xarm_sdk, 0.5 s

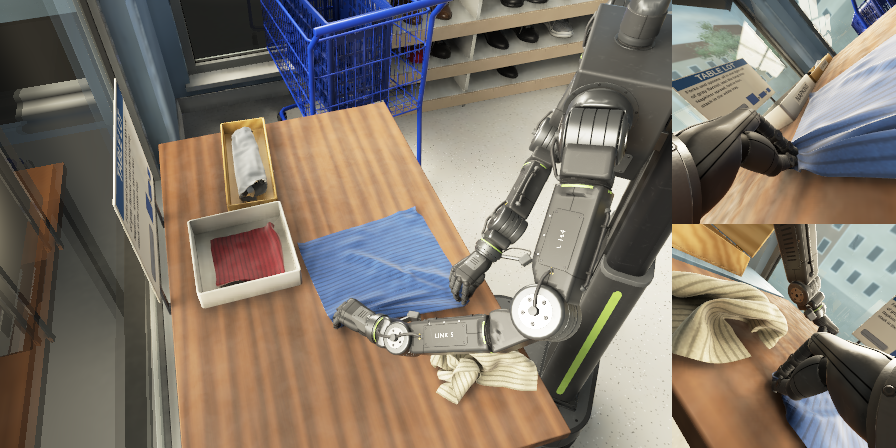R 211 273 819, 4 31 -95, 48 83 29, 0, tips 12 31 105, 16 41 105, 3 41 107, -10 38 102, -23 40 92. L 445 430 818, 48 -13 -87, -83 23 -50, 0, tips 13 -32 105, 21 -38 104, 5 -40 106, -11 -38 103, -24 -40 92. Base. Camera 133 1059 1906, 31 -60 -74, -90 -43 -3
right.set_servo_cartesian([211.4, 272.6, 818.6, 163.2, -6.7, 151.7])
right.set_gripper_position(0)
right.move_thumb(11.7, 30.7, 105.0)
right.move_index(16.5, 40.5, 104.9)
right.move_middle(2.5, 40.8, 106.7)
right.move_ring(-10.2, 37.9, 102.3)
right.move_little(-23.3, 39.9, 92.0)
left.set_servo_cartesian([445.4, 430.4, 817.9, -149.9, 0.0, -105.5])
left.set_gripper_position(0)
left.move_thumb(13.3, -31.6, 104.6)
left.move_index(20.8, -38.4, 104.2)
left.move_middle(5.4, -40.0, 106.4)
left.move_ring(-11.0, -38.5, 102.8)
left.move_little(-23.6, -39.7, 91.6)
base.move(0.0, 0.0, 0.0)

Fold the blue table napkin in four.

right.set_servo_cartesian([202.4, 280.5, 817.1, 164.8, -7.7, 153.7])
right.set_gripper_position(5)
right.move_thumb(15.0, 53.4, 95.5)
right.move_index(16.3, 28.3, 99.8)
right.move_middle(4.3, 31.6, 102.0)
right.move_ring(-10.3, 38.6, 102.1)
right.move_little(-23.2, 40.3, 91.8)
left.set_servo_cartesian([443.0, 429.1, 816.9, -149.9, 0.0, -105.4])
left.move_thumb(14.8, -51.6, 96.5)
left.move_index(16.1, -29.9, 100.4)
left.move_middle(4.3, -32.5, 102.3)
left.move_ring(-10.8, -38.3, 102.6)
left.move_little(-23.4, -40.6, 91.6)
base.move(0.0, 0.1, 0.0)
